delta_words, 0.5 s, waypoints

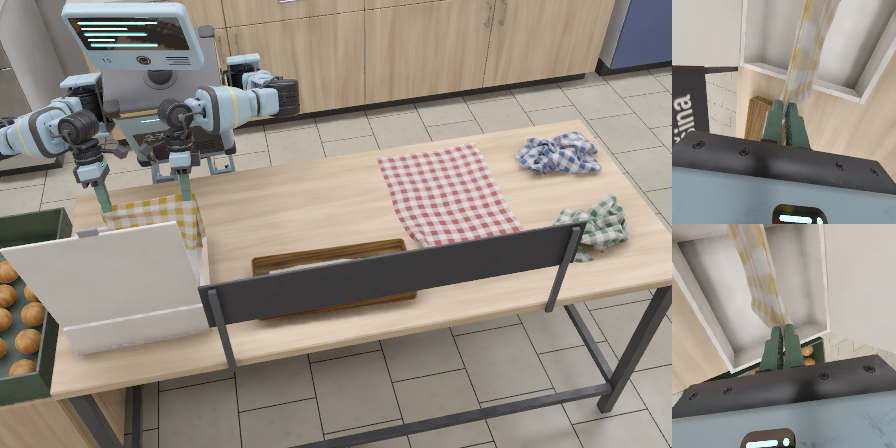R -613 1086 1146, 14 92 -36, 17 -38 -91, 5. L -417 1087 1184, 1 93 -38, -17 37 91, 7. Base. Camera 1386, -2 71 70, 100 3 0

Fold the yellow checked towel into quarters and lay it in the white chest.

R left 2 down 1 near 1 cw 1 open 2 L right 3 down 1 tipright 1 close 1 B529452499
